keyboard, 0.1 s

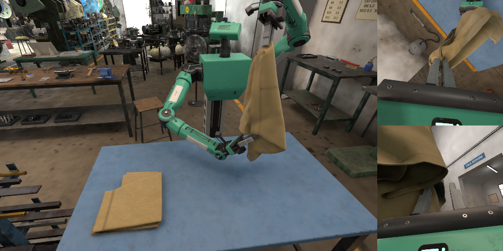R 273 487 662, 52 -74 -43, -63 0 -77, 36. L 284 116 731, -17 85 -51, 73 45 51, 6. Base. Camera 1564, -1 54 84, 100 1 0

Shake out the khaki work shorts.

R> r4 L> x1
